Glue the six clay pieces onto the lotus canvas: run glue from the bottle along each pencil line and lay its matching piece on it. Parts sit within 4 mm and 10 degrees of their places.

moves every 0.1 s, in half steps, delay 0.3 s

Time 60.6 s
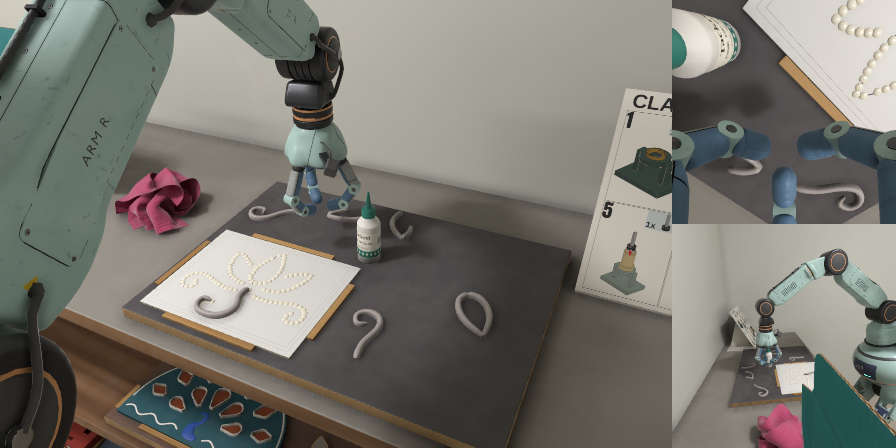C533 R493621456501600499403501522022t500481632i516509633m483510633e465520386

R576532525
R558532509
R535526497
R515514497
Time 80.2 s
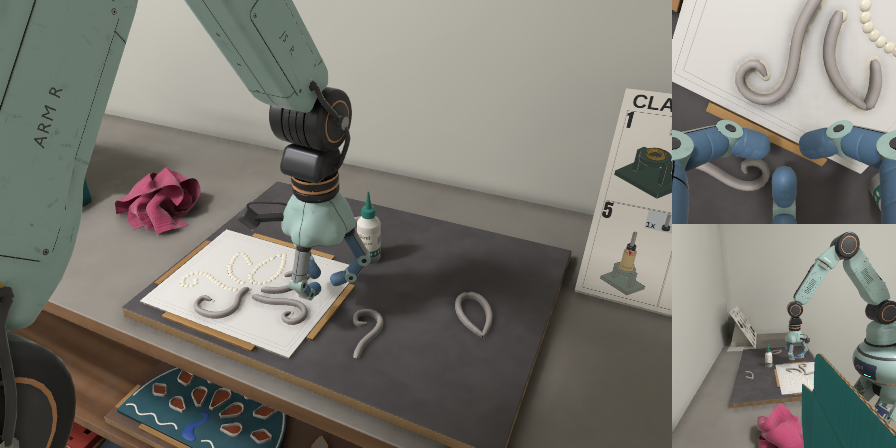C533 R496626410500600500557500582023t500480632i517510633m483510633e464497364

R594500486501562498500
R597502486500562500500
R595506487498562499500
R593508488500560497500
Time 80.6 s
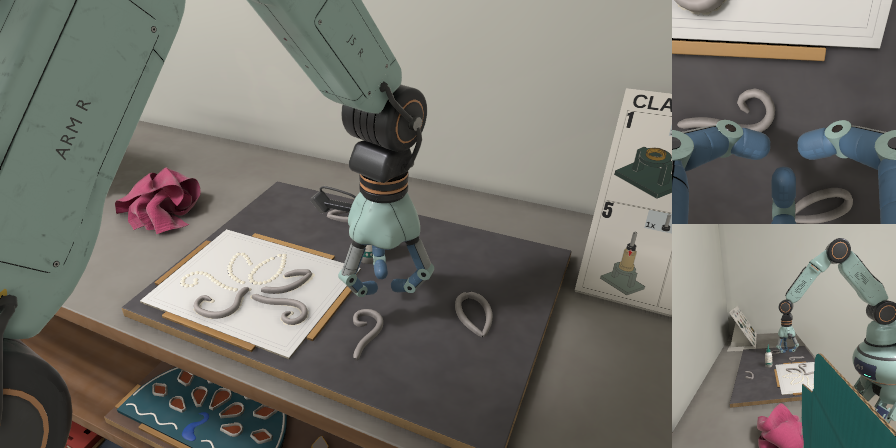C533 R517625407500600500589500547023t500480632i517510633m483510633e474501363

R591510486501558498500
R578514487500550500500
R563516490498540499500
R544516496500528497500
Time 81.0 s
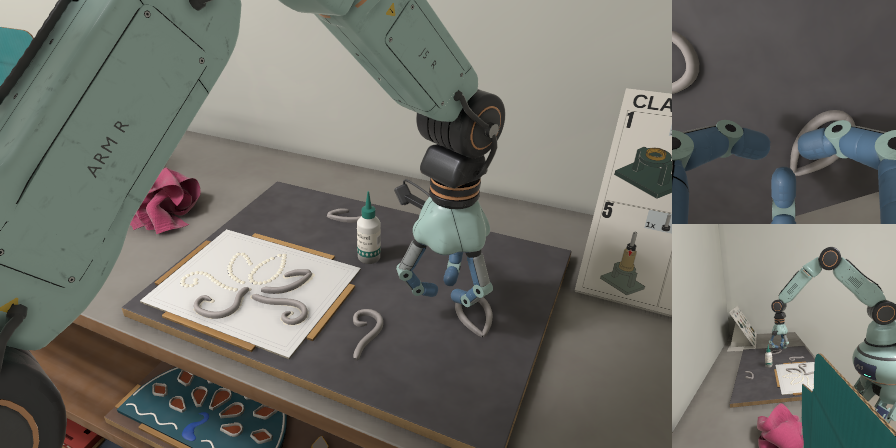C533 R535627404500600500600500507023t500480632i517510633m483510633e483506363

R525516497501518498500
R511510498
hold
hold
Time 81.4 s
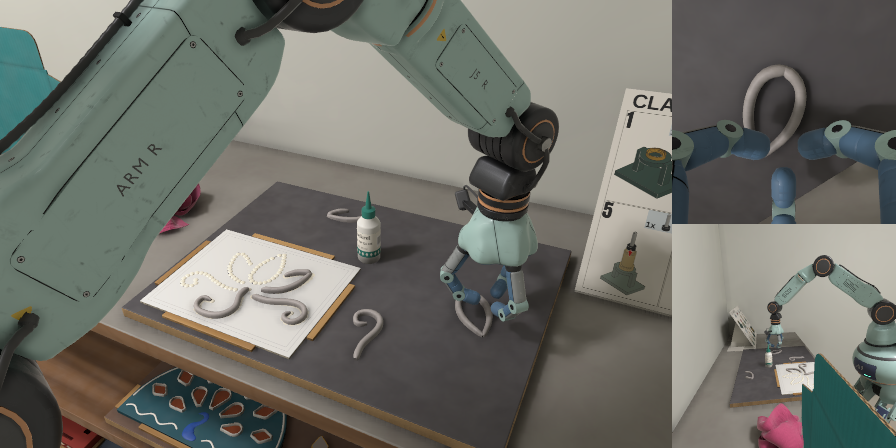C533 R548630402500600500598500478023t500480632i517510633m483510633e492514363

hold
R500516500
R502530501500498500500
R502530501
R500522500
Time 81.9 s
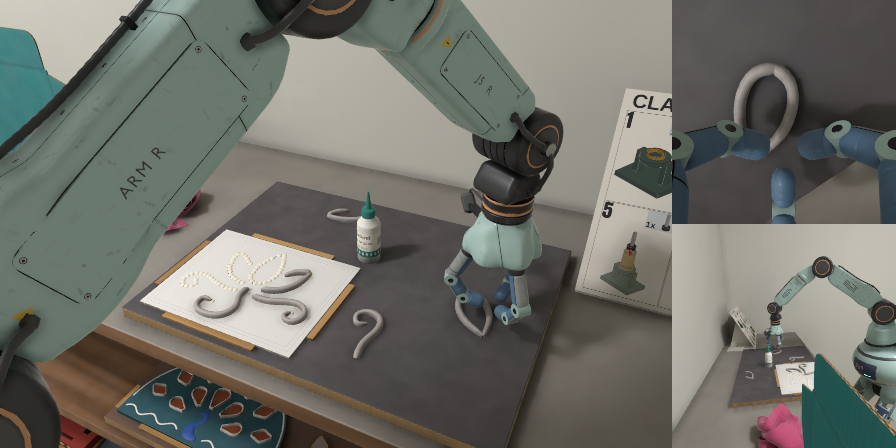C533 R548631402500600500598500478023t500480632i517510633m483510633e492514363

R500512500
R500506500
hold
Rt500504501i496497500m504498500
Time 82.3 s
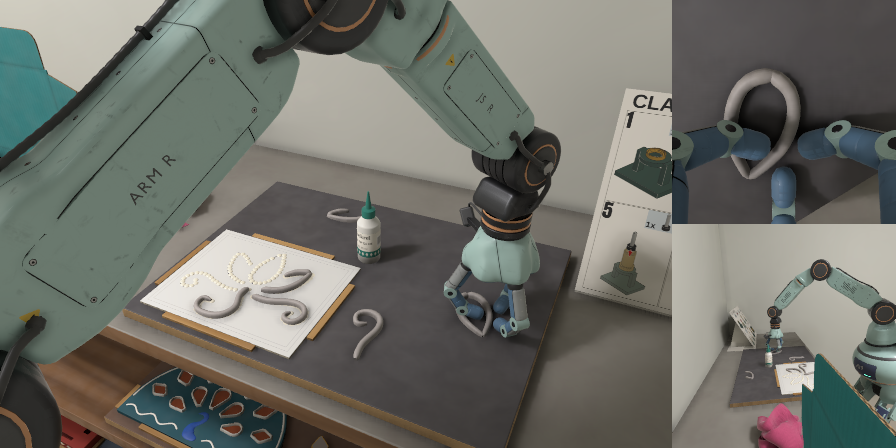C533 R548636402499600500598501479023t500481632i517510633m483510633e494518365

hold
Rt500504501i495497500m504498500
Rt500505500i495498500m504497500
Rt500505500i500500499m504497500
Rt500505500m504497500
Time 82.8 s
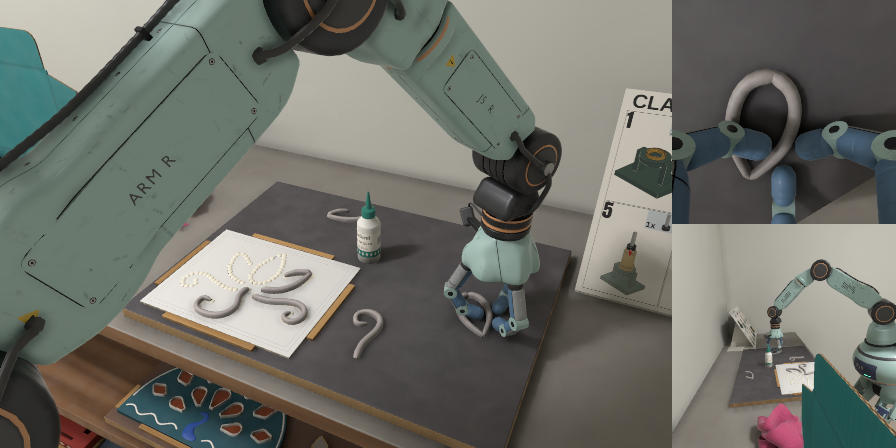C533 R548636403499600500598501479019t500482633i515508633m485508633e494518365

Rt500502500i502501500m501500500
Rt500501498i496498498m503498497
R500504500t500501498i494497498m503497496
hold
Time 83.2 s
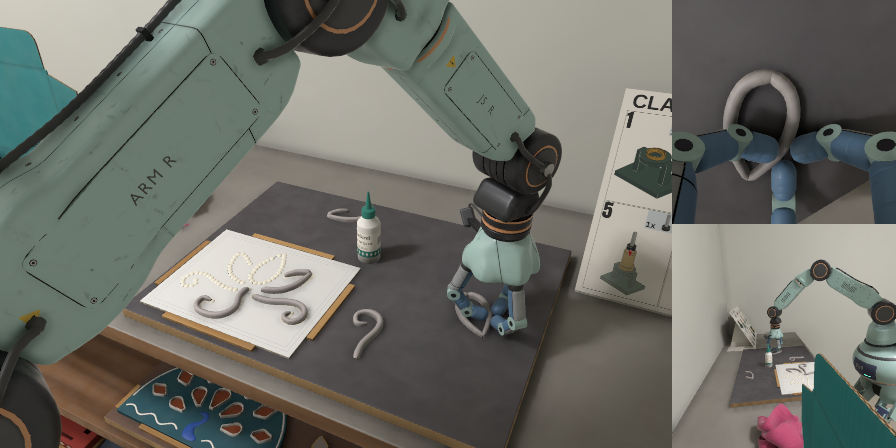C533 R548637402499600500598501479011t500488633i513508632m490507634e494518365

Ri497497499m502497498
Ri499497500
Rm501497499
R500502500
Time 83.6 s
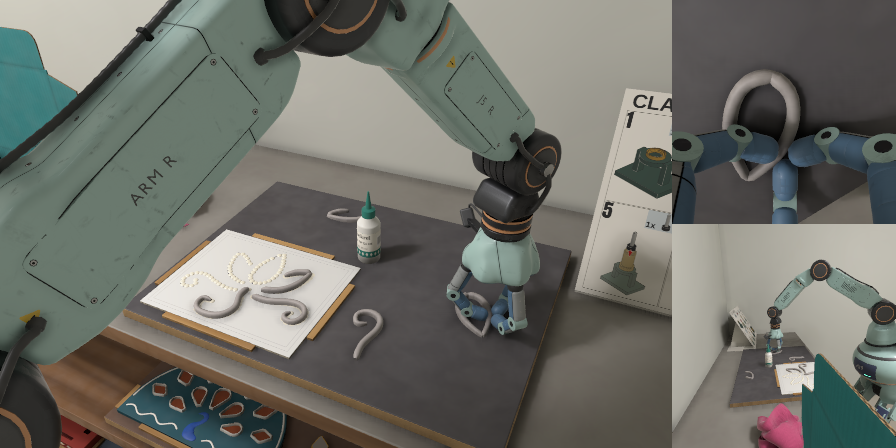C533 R548637402499600500598501479008t500486632i509507632m491506632e494518365

R500494500
R497484500
R492470504498494499500
R484464508500486500500i501498499m500498500
R467462513500472500500
R453464519500458500500
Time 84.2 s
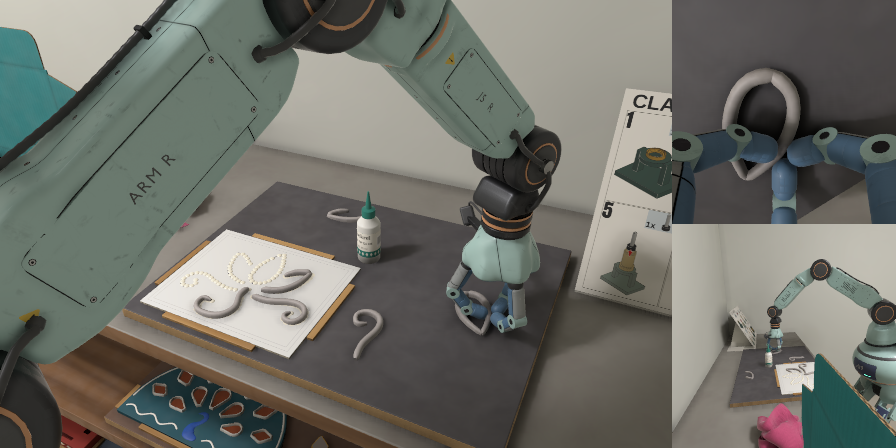C533 R548635403500600500598500479008t500486633i509507632m491506632e494517364

R441468525500446503500
R434474527500440503500
R431480528499438502500
R430484529498438503500t500503498i501497499
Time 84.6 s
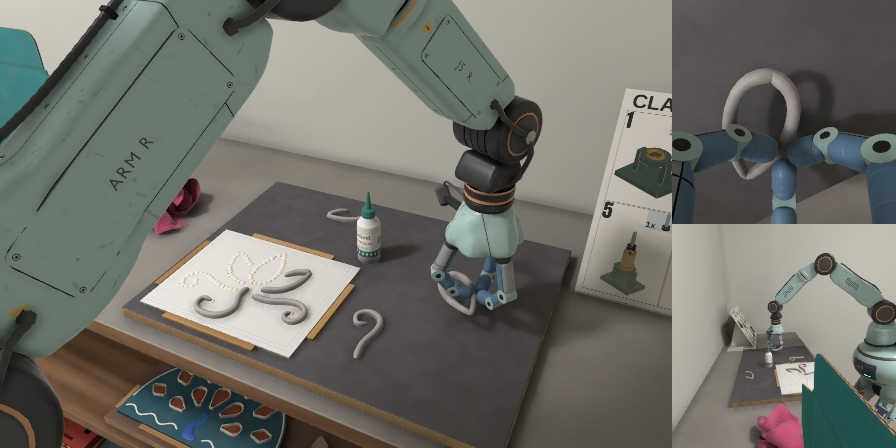C533 R540626406500600500600500505008t500486633i509507632m491506632e486509364

R430488529498438503500m500497499
R433492529499438502500
R431492531500438503500
R429496531499438504500
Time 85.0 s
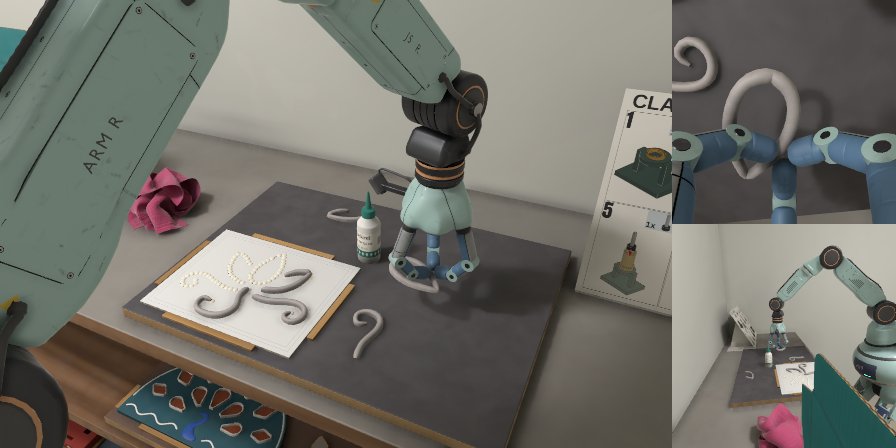C533 R526622412499600499589501545008t500486633i509507632m491506632e479505365

R430498529498438503500
R428498528499436502500
R431500528499438502500
R431502528497440500500
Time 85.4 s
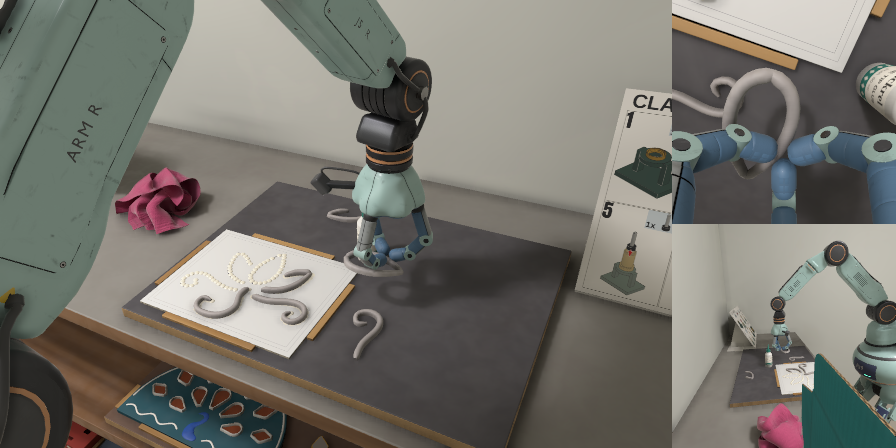C533 R509621419498600497554503584009t500486633i510506632m491505632e470502368

R429504531497438500500
R430506529499438502500
R431510528499438502500
R431512528499438502500
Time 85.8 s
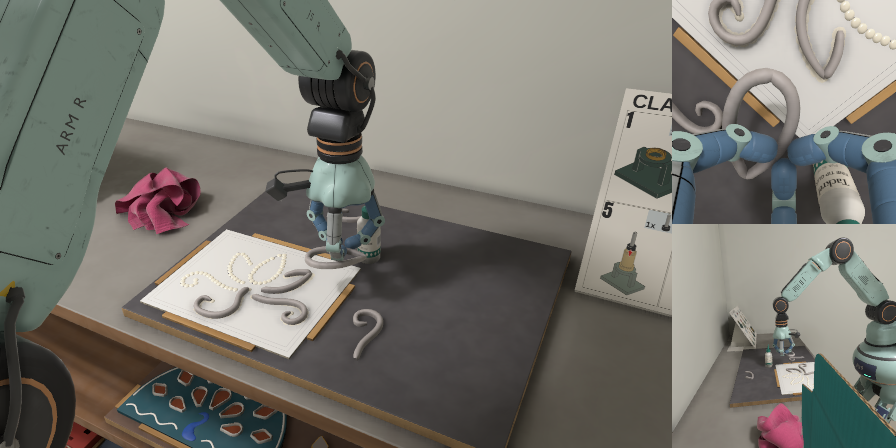C533 R494621425500600495509505599009t500486633i510506632m491505632e462502371

R430516529499438502500
R430520529498440499500
R438526526498446499500
R451528521500456500500
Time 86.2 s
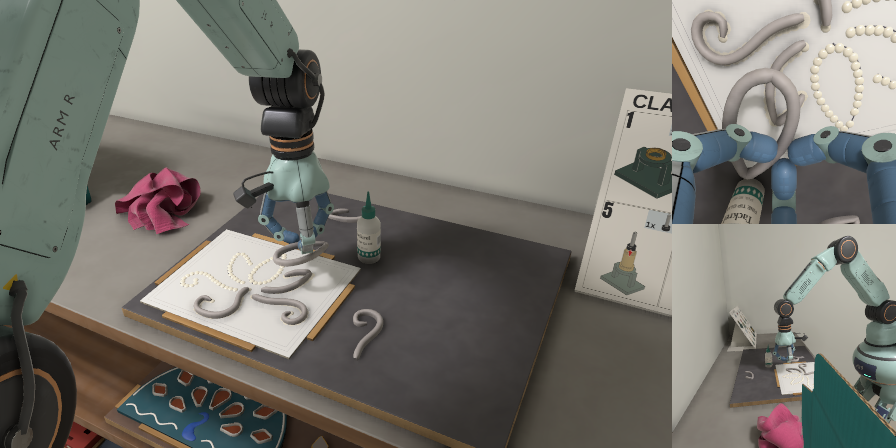C533 R480623431502600495468506594009t500486633i510506632m491505632e457502373

R467528513500472500500
R482526507500484500500
R493516502
R497506500
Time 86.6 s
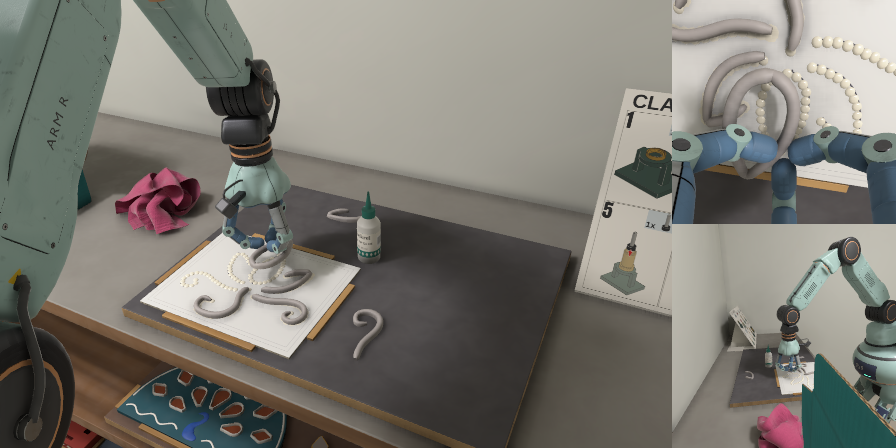C533 R466629437505600495431507572009t500486633i510506632m491505632e451506379

hold
hold
R502506501
R502514501
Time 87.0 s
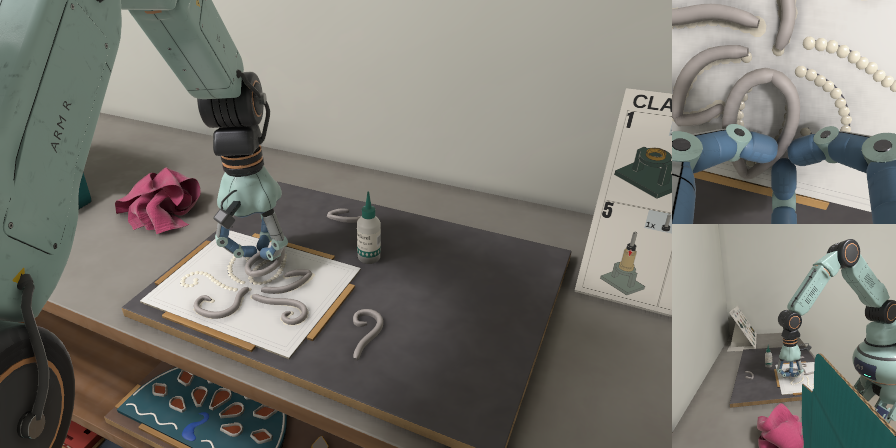C533 R465632437505600495428507569009t500486633i510506632m491505632e451508380

R502516501
R500514503
R500512500
R500510500t500503498i500498500m500498499
R500504500t500501500i500499500m500499500
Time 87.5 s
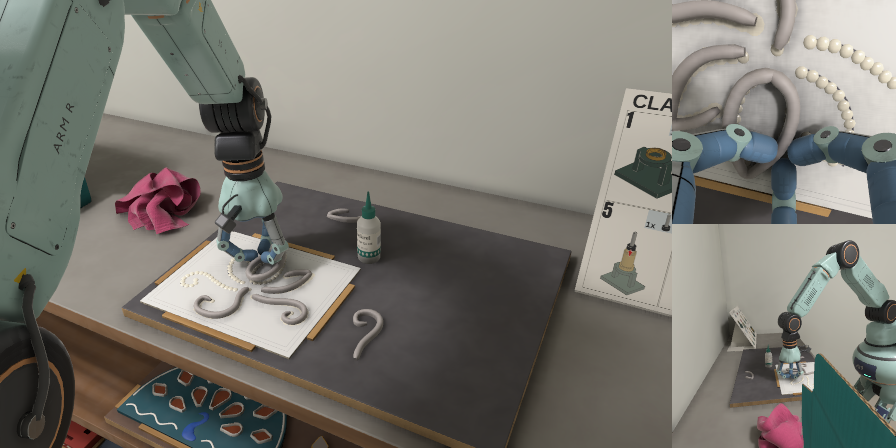C533 R465634437505600495428507569009t500486633i510506632m491505632e451509382

Rt500499500i501501500m499501500
R500498500t500497500i503502500m497502500
R500496500t500496500m496502500
Ri503502500
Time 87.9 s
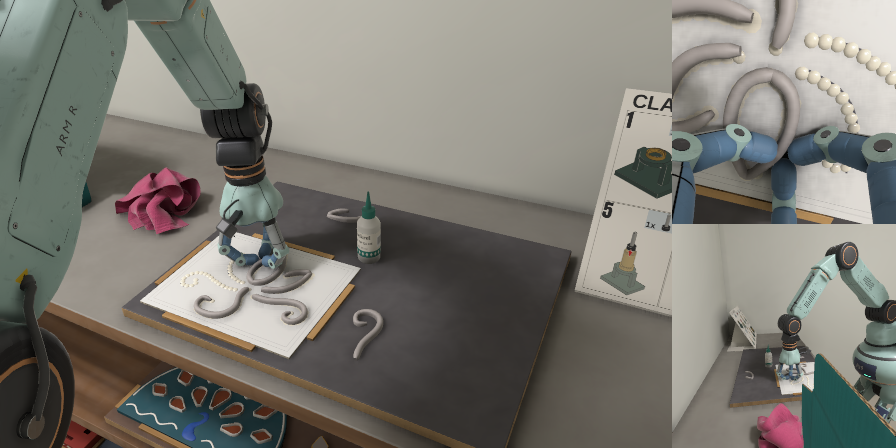C533 R465636437505600495428507569009t500486633i510506632m490505632e451510382

Rt500499500i502501500m497502500
Ri502501501
Rm498501501
R500498500t500498500i504502501m496502501
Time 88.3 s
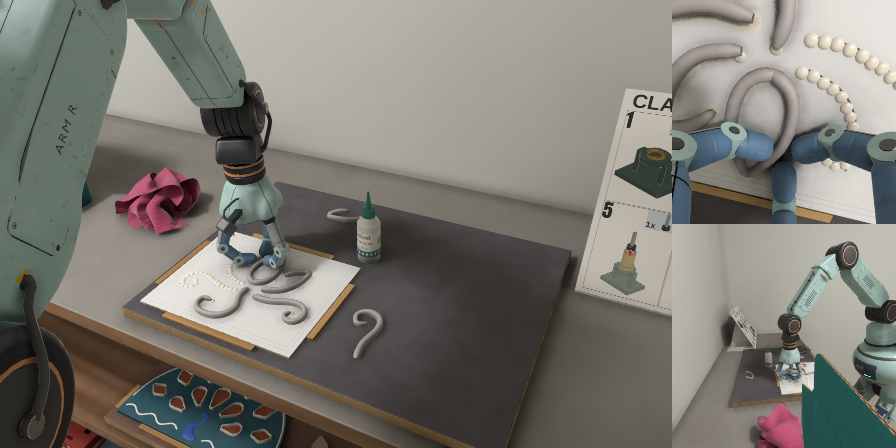C533 R465635437505600495428507569016t500482633i513508632m487507632e451510382

R500490500
R502478501t500495500i505502500m496503500
R513468510500508500500m497502500
R526462522502516501500
R547466541503530502500
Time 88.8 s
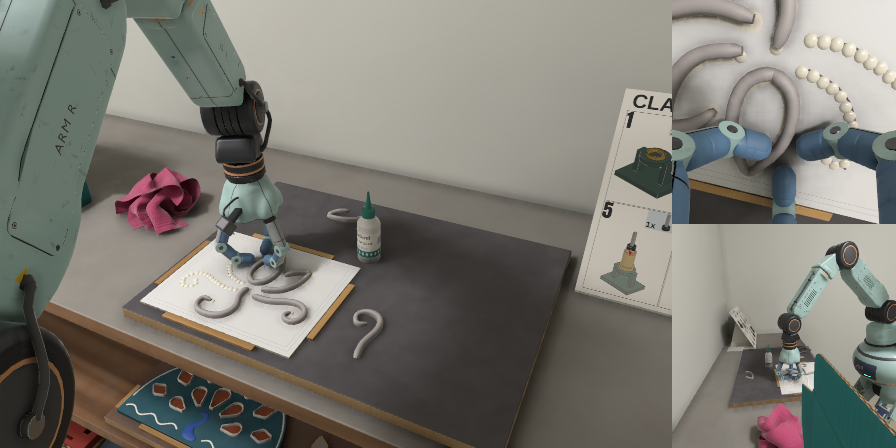C533 R465635437505600495428507569022t500481633i516510633m483510633e451509382

R566476555503540502500
R577486564503548502500
R580494566503550502500
R580502566504550501500
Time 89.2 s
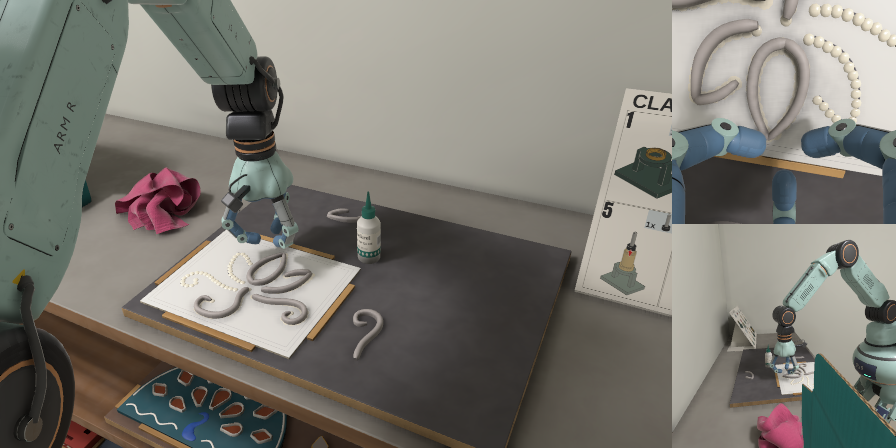C533 R471627442504600496437506577029t500477633i519511633m481511633e453509381

R580508566506550499500
R574514561506546499500
R561518552506540499500
R541522536504526501500
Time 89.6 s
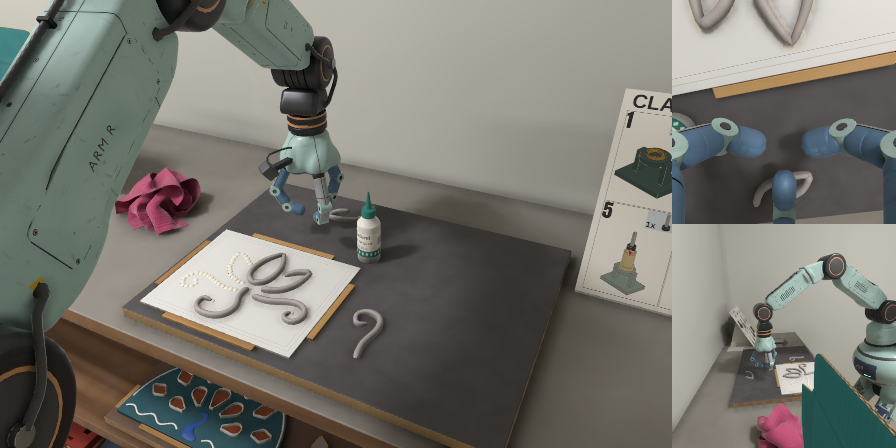C533 R488625457500600497469503595029t500477633i519511633m481511633e462521387

R521522521503514500500
R511514508
R503502502501502498500
hold
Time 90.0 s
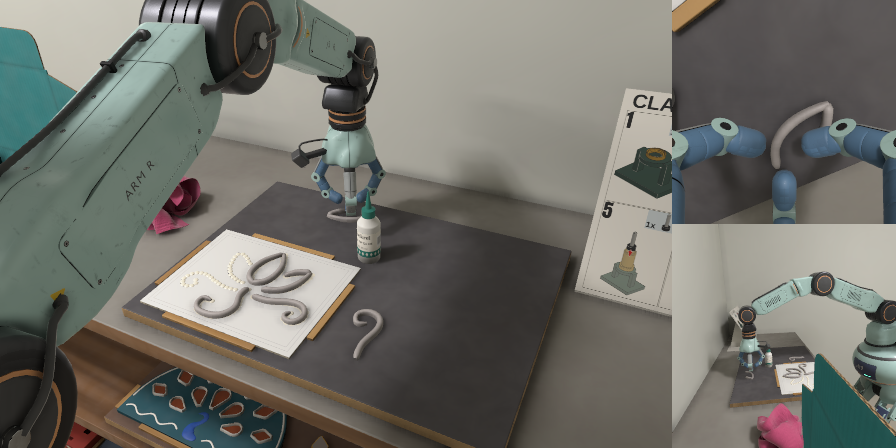C533 R501629468499600499498501600029t500477633i520511633m481511633e470537393

hold
R500508500502494501500
R498514499502490501500
R497522498500488500500
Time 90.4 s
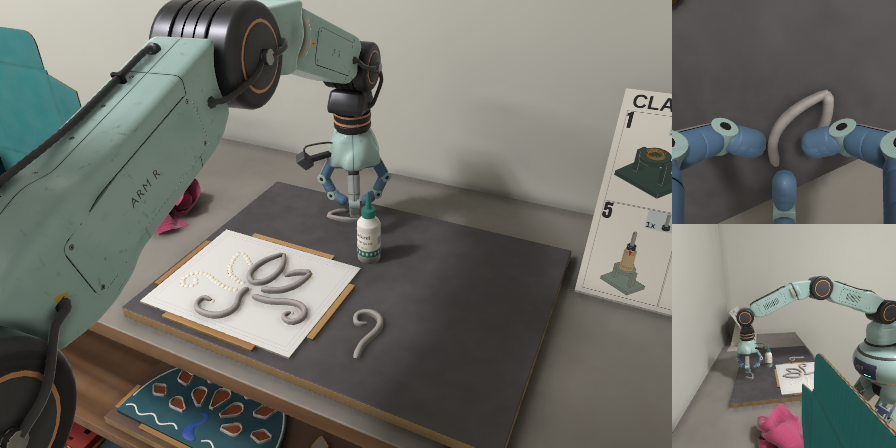C533 R502631469500600500501500600029t500477633i520511633m481511633e470539394

R496526499500488500500
R497522500
R500516500
hold
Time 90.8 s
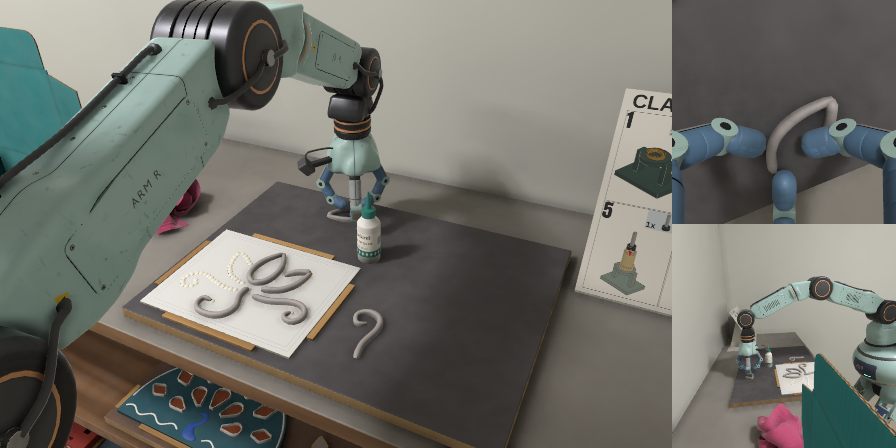C533 R502634469499600500494499600029t500477633i520511633m481511633e471541394

R500504500
Rt500506500i496498500m504497500
hold
Rm504497500
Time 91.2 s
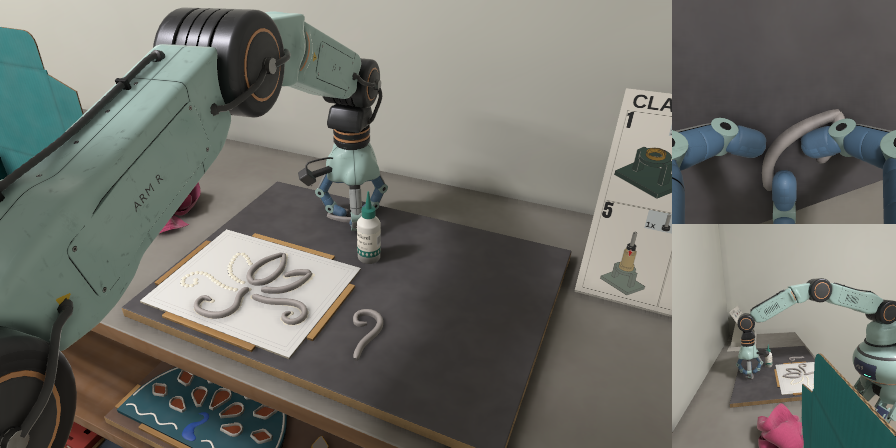C533 R502637469499600501492499600029t500477633i519511632m481511633e471542394

Rt500504500i496498501m505497500
Rt500503500i496498500m505498500
Rt500499500m505498500
Ri495497500m505497500
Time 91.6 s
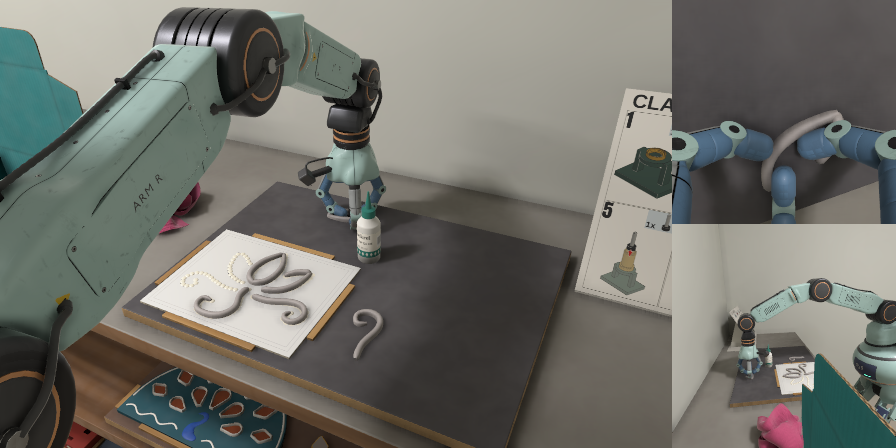C533 R501637469499600501492499600020t500483633i517509633m485508633e471542394

Ri496498500m505497500
Ri496498500m505497500
Ri496498500m505497499
Ri496498500m505497499
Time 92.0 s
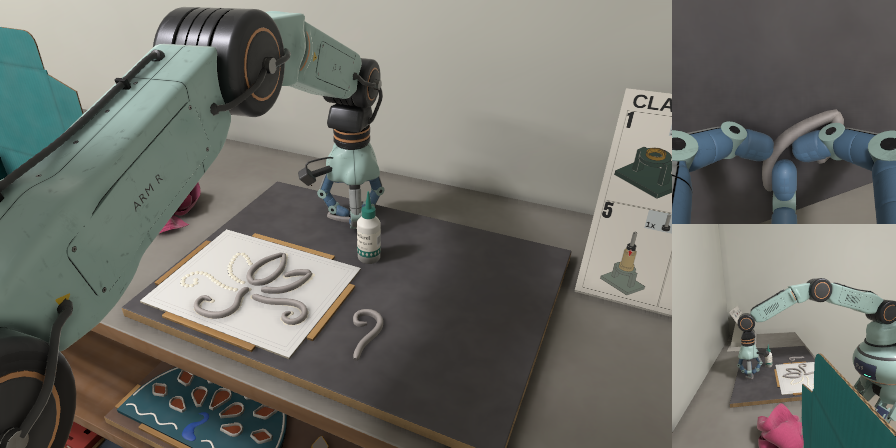C533 R501637469499600501492499600013t500483633i513507633m490506633e471542394

R501504498i496498500
Ri496498500
Ri496498500
Ri495497500
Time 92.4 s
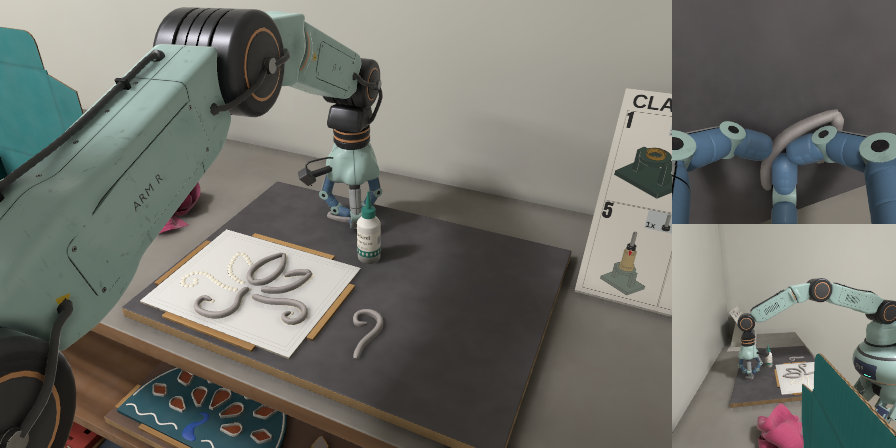C533 R501637469499600501492499600007t500482633i509505633m495503633e471542394

Rt500503499i498499498m503498498
Rt500504498i496498496m505497496
hold
Rt500504499
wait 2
R500494500t500504498
R498486499
R494474495500506500500
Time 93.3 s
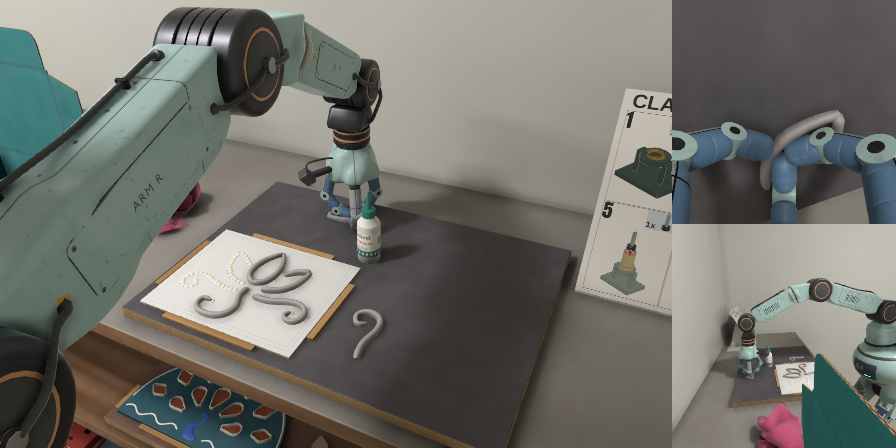C533 R502637469499600501492499600005t500483633i508505633m495503633e471542394

R484466488500514500500
R467466475498526499500
R451470462498540499500
R436474451500552500500
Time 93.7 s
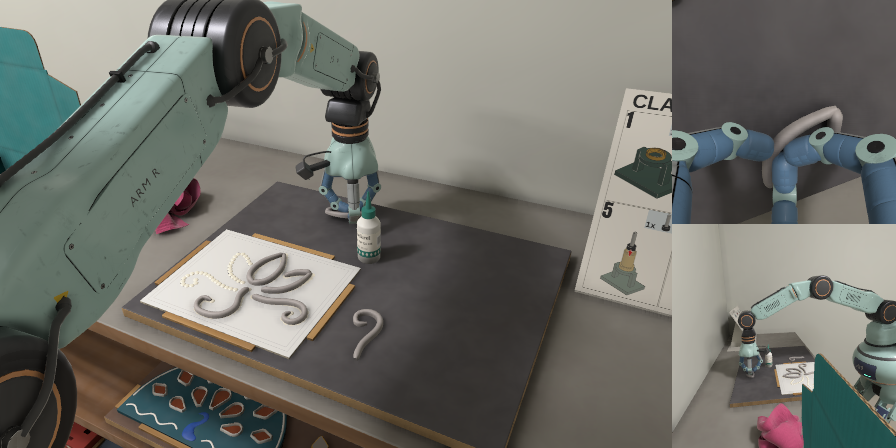C533 R500632468499600501497499600005t500483633i508505632m495503633e469536393

R430480444500558500500
R428488443500560500500
R425494443499562502500
R424498442499564502500
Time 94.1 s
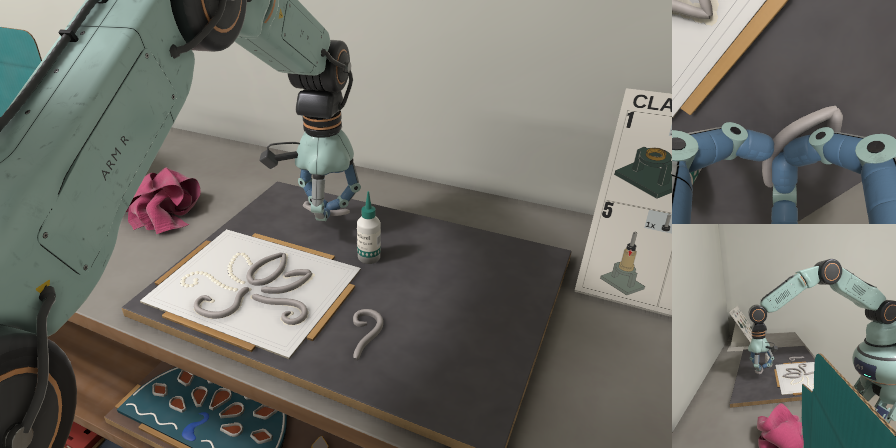C533 R489627459500600501528499596005t500483633i508505632m495503633e464524388

R426500441499562502500
R425506443499562502500
R430510447499560502500
R438516453499552502500
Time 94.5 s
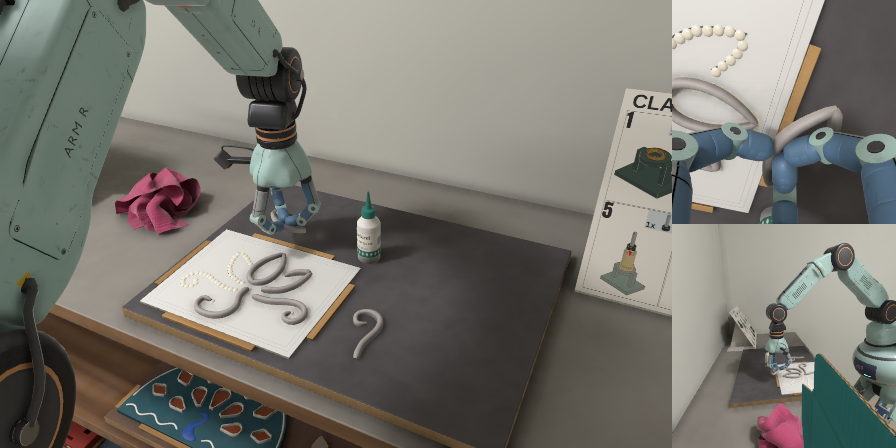C533 R470626444500600501573499568005t500483633i508505632m495503633e454507379

R449520461498542499500
R465522473498530499500
R479520484499518502500
R492514494
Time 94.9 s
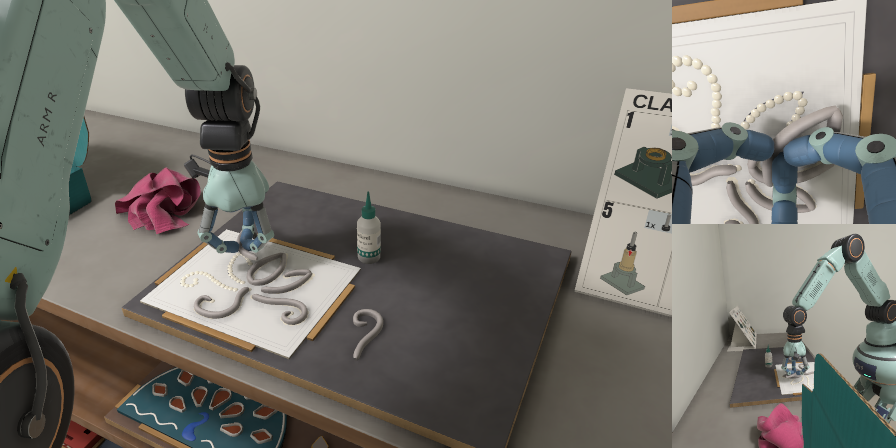C533 R457629434501600500593499535005t500483633i508505632m495503633e448502376

hold
hold
hold
R501502498500508500500
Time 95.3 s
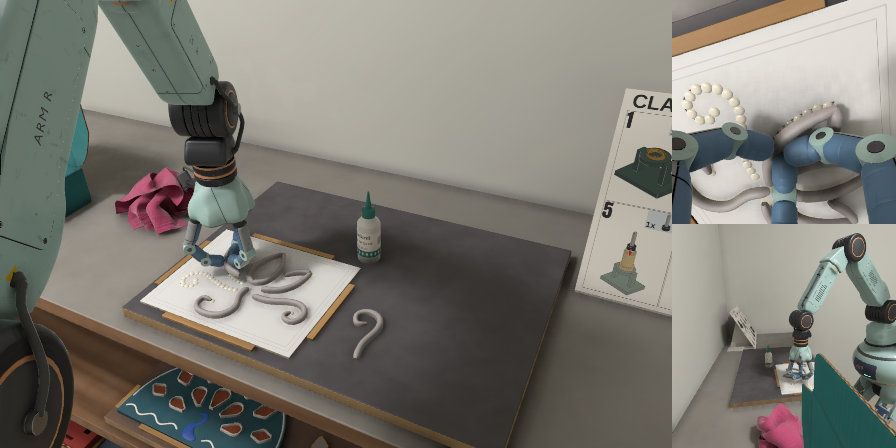C533 R454632432500600500596500528005t500483633i508505632m495503633e447503377

R501506498500514500500
R503508500500512500500
R503508500500508500500
R500510500
R500512500
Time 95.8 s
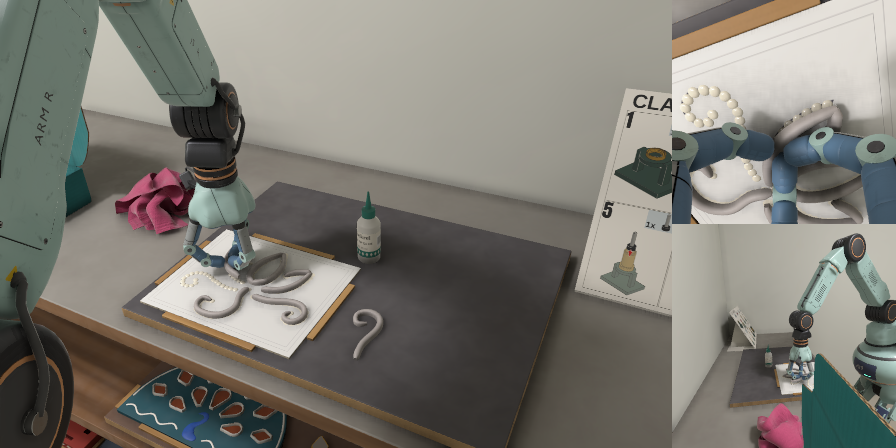C533 R454633432500600500598500522005t500483633i508505632m495503633e447503377

R500512500
R500510500t500503498i497498498m504497497
Rt500501499i499499499m501499499
Rt500499500i501501500m499501500
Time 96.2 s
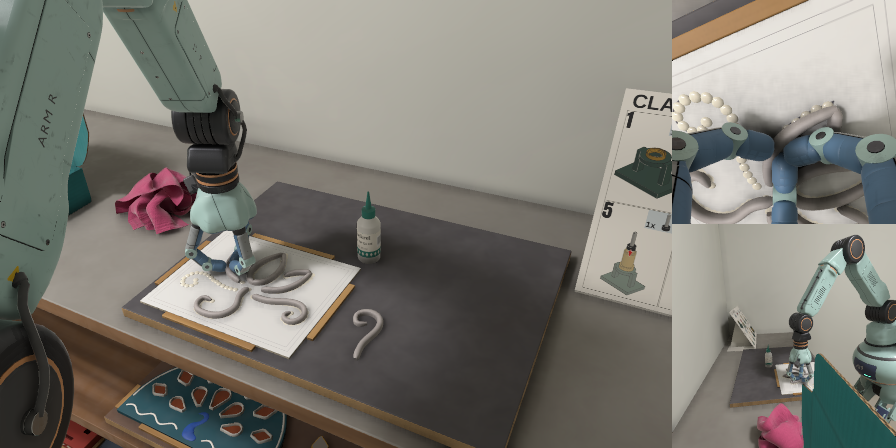C533 R454635432500600500598500519005t500483633i508505632m495503633e448504378

R500500500t500497500i503502500m497502500
Rt500495500i505503500m495503500
R500500500t500492500i511506500m488507500
Rt500497500i511507501m489506500
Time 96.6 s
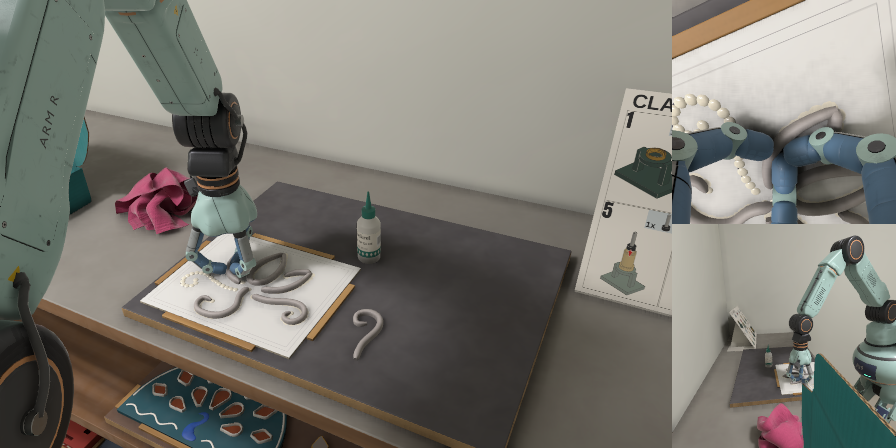C533 R454636432500600500598500519006t500483633i508505632m495504633e448505379

Rt500501500i511506501m492504500
Ri508505501
R500498500
R500490500
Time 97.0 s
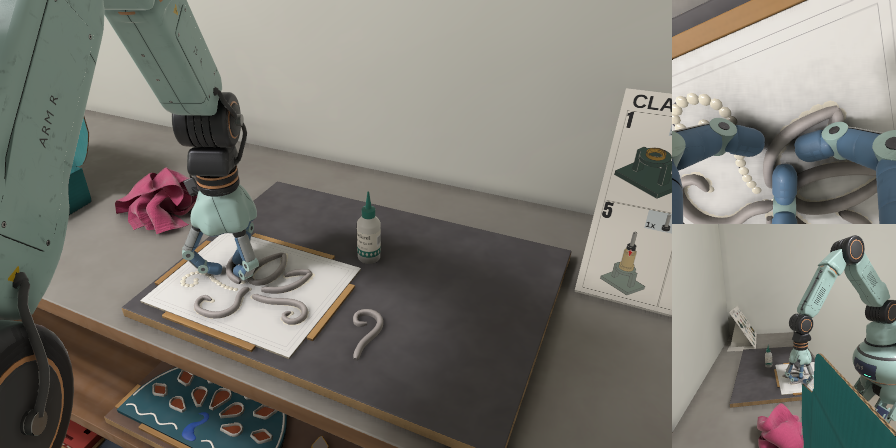C533 R454635432500600500598500519025t500476633i517510632m485509633e448505378

R503480500500502500500t500501500i501501501
R516468489500508500500i496498501
R534462475500518500500i495497500
R556466460500528500500
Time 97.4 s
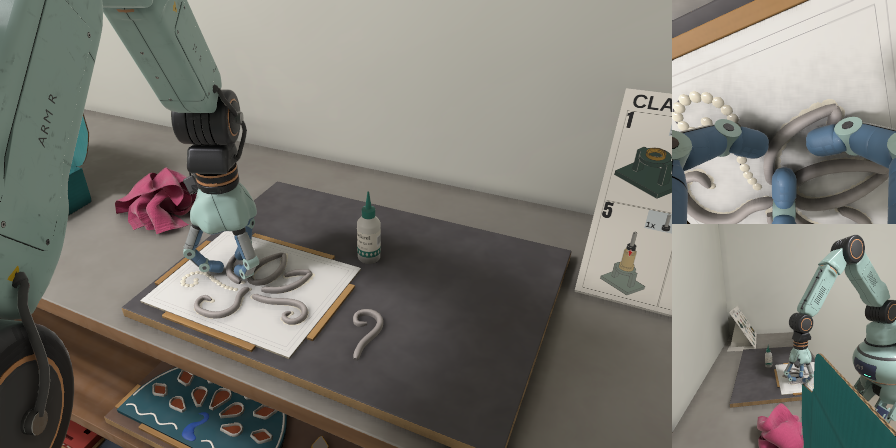C533 R455633432500600500598500519029t500479633i523513632m483510633e448503377

R574476446500538500500
R583484440500542500500
R586490437498544499500
R587496435498544499500
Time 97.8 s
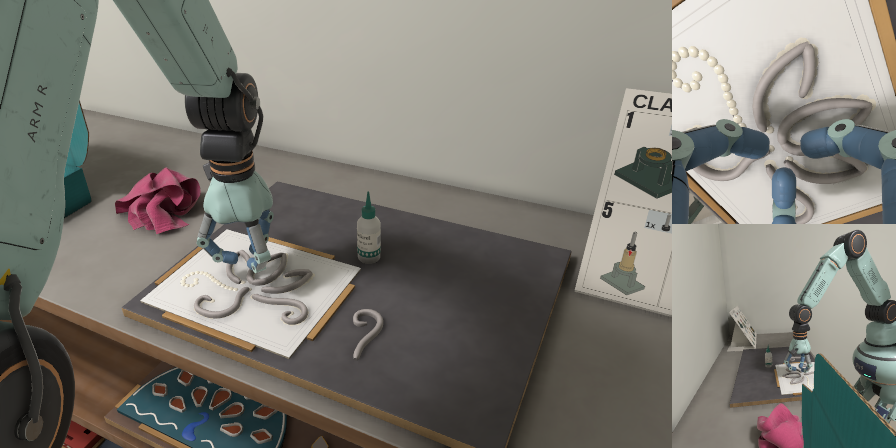C533 R466626423500600500600500499025t500480633i518511633m483510633e452497369

R589502437500544500500
R590506435500546500500
R587508435498544499500
R578512444498540499500
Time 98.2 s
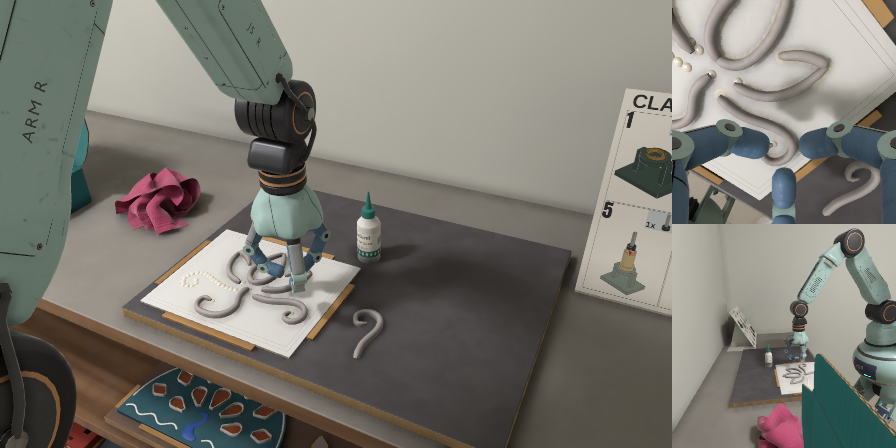C533 R482625411500600500595500470025t500480633i518510632m483510633e457494364

R569518452498534499500
R551522463498524499500
R530520477498516499500
R513512490
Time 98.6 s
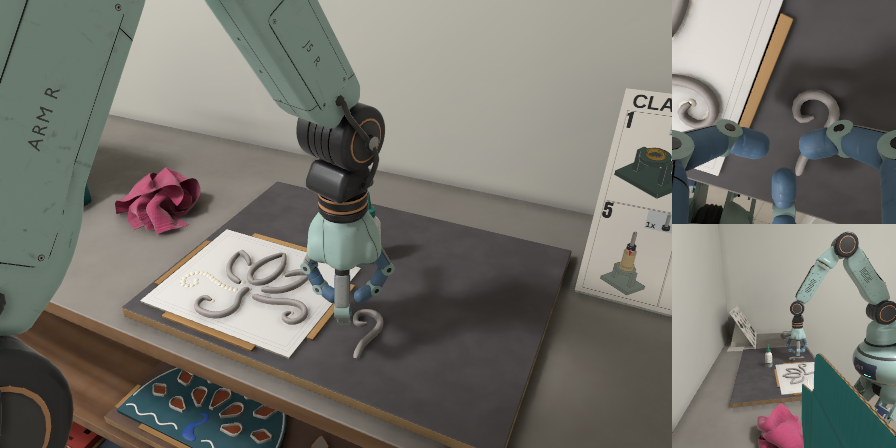C533 R502628397499600500579501439025t500480633i518510632m483510633e468495359

R504504498
hold
hold
R502514501501496498500
